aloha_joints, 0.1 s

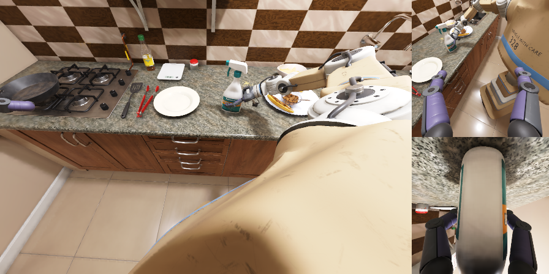R joints 55 82 -98 70 7 37 -16, 439 -545 59, 71 44 -56, -52 85 0, 50, tips 0 -33 146, 0 33 147. L joints 94 37 -52 97 -78 48 156, 324 80 407, -31 -81 -50, -94 34 2, 126, tips 0 75 146, 0 -74 147. Torso joints 534. Camera 73 -51 554, 43 -39 -81, -67 -74 0
[1.642, 0.651, -0.901, 1.688, -1.359, 0.845, 2.715, 1.00, 0.000, 0.075, 0.146, 0.000, -0.074, 0.147, 0.964, 1.425, -1.717, 1.223, 0.122, 0.649, -0.277, 0.39, 0.000, -0.033, 0.146, 0.000, 0.033, 0.147, 0.534]

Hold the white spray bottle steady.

[1.642, 0.651, -0.901, 1.688, -1.359, 0.845, 2.715, 1.00, 0.000, 0.075, 0.146, 0.000, -0.074, 0.147, 0.964, 1.424, -1.717, 1.223, 0.121, 0.648, -0.278, 0.34, 0.000, -0.026, 0.145, 0.000, 0.026, 0.145, 0.534]
